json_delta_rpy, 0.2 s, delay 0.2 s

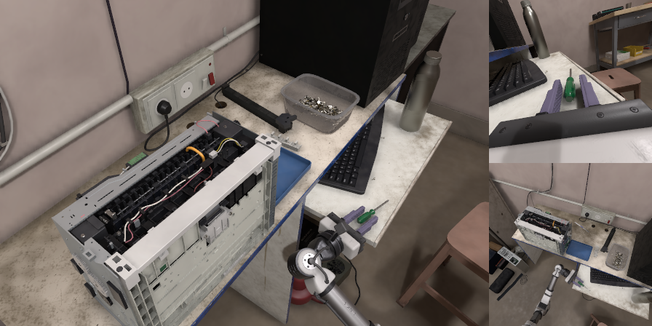R 693 -217 682, -26 -97 1, -97 26 1, 32. Camera 543 493 1521, 44 -57 -70, -80 -60 -1

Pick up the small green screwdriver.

{"arm": {"position": {"x": 0.0, "y": 0.0, "z": 0.9}, "grip": 0.00}}
